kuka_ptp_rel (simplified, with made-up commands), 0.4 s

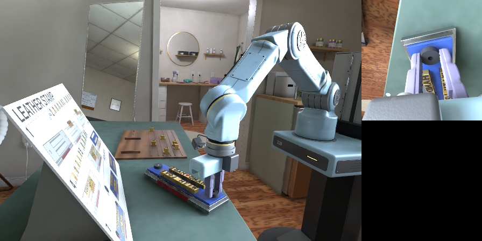R joints -26 60 5 68 -21 61 -103, 632 309 43, 0 0 -100, 88 47 0, 23. Torso joints 525. Base. Camera 845 767 312, -24 -95 -21, -97 24 4

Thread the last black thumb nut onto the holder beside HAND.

PTP_REL {A1 -6.18, A2 0.64, A3 -11.01, A4 -1.09, A5 11.66, A6 0.90, A7 43.12}
GRIP(0.0)
